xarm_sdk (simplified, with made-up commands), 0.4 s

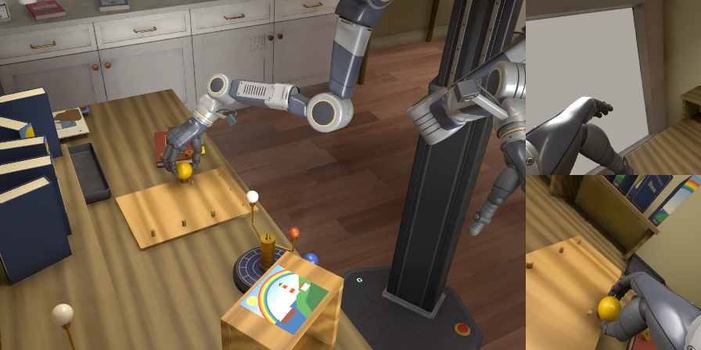R 353 -563 54, 12 -4 -99, 92 -38 12, 39, tips 15 17 125, 24 72 125, 6 72 126, -10 40 64, -21 39 58. L 582 242 388, 52 -5 -85, -58 -76 -31, 96, tips 15 12 123, 21 -106 124, 4 -106 125, -13 -107 122, -28 -104 102. Base. Camera 1170 270 847, -67 -47 -58, -58 82 1
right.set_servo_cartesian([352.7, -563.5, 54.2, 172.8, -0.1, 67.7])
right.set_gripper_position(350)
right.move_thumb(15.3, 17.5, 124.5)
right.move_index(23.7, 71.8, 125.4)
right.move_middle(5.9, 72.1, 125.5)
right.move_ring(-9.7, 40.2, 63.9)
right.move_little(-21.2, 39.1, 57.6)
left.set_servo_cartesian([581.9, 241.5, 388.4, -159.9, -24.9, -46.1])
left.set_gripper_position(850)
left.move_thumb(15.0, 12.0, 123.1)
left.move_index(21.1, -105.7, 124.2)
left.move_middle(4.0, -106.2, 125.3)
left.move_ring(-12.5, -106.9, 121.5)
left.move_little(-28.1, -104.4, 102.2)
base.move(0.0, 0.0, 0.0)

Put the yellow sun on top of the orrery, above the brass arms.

right.set_servo_cartesian([355.6, -555.5, 94.0, 169.9, 5.4, 76.4])
right.set_gripper_position(217)
right.move_thumb(16.4, 34.6, 121.0)
right.move_index(22.7, 63.8, 123.5)
right.move_middle(6.2, 63.1, 123.1)
right.move_ring(-9.7, 40.1, 60.1)
right.move_little(-20.4, 39.6, 54.1)
base.move(-0.1, 0.1, 0.0)
